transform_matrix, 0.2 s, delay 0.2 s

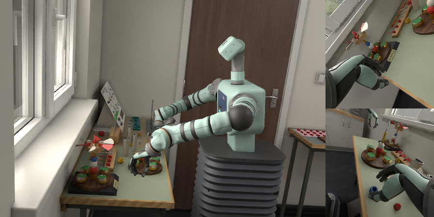R 390 -114 45, -30 29 -91, 69 72 0, 40, tips 12 13 105, 20 65 105, 5 65 105. L 499 377 113, 0 0 -100, -91 42 0, 19, tips 13 -24 105, 20 -55 105, 5 -55 105. Base. Camera 532 1634 689, -8 -97 -23, -99 6 9
right matrix: -0.655 0.692 -0.304 0.390 0.627 0.722 0.292 -0.114 0.422 0.001 -0.907 0.045; gripper: 0.040; thumb: 0.012 0.013 0.105; index: 0.020 0.065 0.105; middle: 0.005 0.065 0.105
left matrix: -0.425 -0.905 0.003 0.499 -0.905 0.425 0.004 0.377 -0.005 -0.001 -1.000 0.113; gripper: 0.019; thumb: 0.013 -0.024 0.105; index: 0.020 -0.055 0.105; middle: 0.005 -0.055 0.105
base: 0.000 0.000 0.000

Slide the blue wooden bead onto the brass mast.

right matrix: -0.651 0.693 -0.309 0.391 0.628 0.721 0.294 -0.114 0.426 -0.003 -0.905 0.019; gripper: 0.026; thumb: 0.012 0.020 0.105; index: 0.020 0.057 0.105; middle: 0.005 0.058 0.105
left matrix: -0.427 -0.904 0.003 0.499 -0.904 0.427 0.004 0.377 -0.004 -0.001 -1.000 0.113; index: 0.020 -0.055 0.106
